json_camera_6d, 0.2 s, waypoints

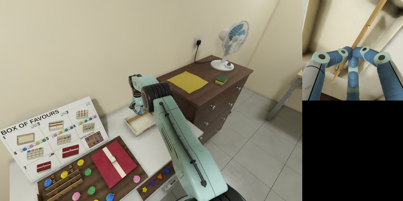R -78 88 977, 5 82 57, -58 -44 68, 0, tips 0 -8 146, 6 4 146, -5 5 146. Base. Camera 779, 0 -76 -65
{"arm": {"position": [-0.078, 0.088, 0.977], "rotation": [-0.810, 0.372, -0.454, -0.584, -0.440, 0.682], "gripper": 0.000, "thumb": [0.000, -0.008, 0.146], "index": [0.006, 0.004, 0.146], "middle": [-0.005, 0.005, 0.146]}, "base": [0.000, 0.000, 0.000]}

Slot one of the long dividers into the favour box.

{"arm": {"position": [-0.079, 0.092, 0.981], "rotation": [-0.810, 0.390, -0.438, -0.582, -0.444, 0.681], "gripper": 0.006, "thumb": [0.000, 0.006, 0.138], "index": [-0.012, -0.007, 0.133], "middle": [0.012, -0.007, 0.133]}, "base": [0.000, 0.000, -0.001]}
